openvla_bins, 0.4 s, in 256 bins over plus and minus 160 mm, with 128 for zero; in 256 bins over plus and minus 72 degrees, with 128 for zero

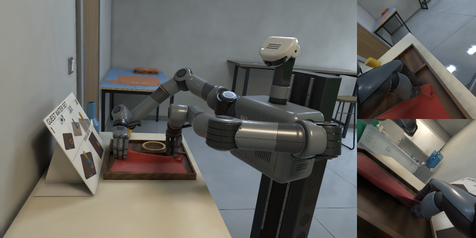R -236 156 1190, -2 99 -13, 18 -13 -98, 0, tips 17 40 123, 24 52 125, 6 50 125, -13 47 121. L -14 156 1250, -5 99 11, 16 12 -98, 0, tips 15 -39 123, 24 -50 125, 6 -50 125, -13 -48 121. Base. Camera 543, 9 -96 -28

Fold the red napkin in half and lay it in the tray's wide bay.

127 129 135 127 128 127 0 128 128 128 128 128 128 128 128 128 128 128 128 126 130 135 127 128 128 0 128 128 128 128 128 128 128 128 128 128 128 128 128 128 128
